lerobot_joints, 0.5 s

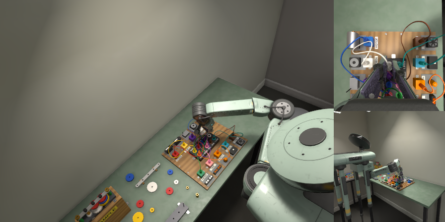R joints 80 110 -81 120 -84 101 -50, 611 -201 97, -1 -35 -94, -100 1 0, 11. Torso joints 583. Base. Camera 157 437 1129, 53 -42 -73, -72 -68 -14
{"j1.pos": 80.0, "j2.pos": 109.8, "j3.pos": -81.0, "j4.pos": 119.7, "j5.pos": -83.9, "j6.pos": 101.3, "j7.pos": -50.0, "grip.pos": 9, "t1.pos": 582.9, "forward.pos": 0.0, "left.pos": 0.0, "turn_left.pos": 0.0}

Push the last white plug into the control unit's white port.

{"j1.pos": 81.4, "j2.pos": 106.7, "j3.pos": -81.5, "j4.pos": 118.9, "j5.pos": -83.4, "j6.pos": 99.1, "j7.pos": -51.9, "grip.pos": 5, "t1.pos": 582.9, "forward.pos": -0.1, "left.pos": 0.0, "turn_left.pos": 0.0}
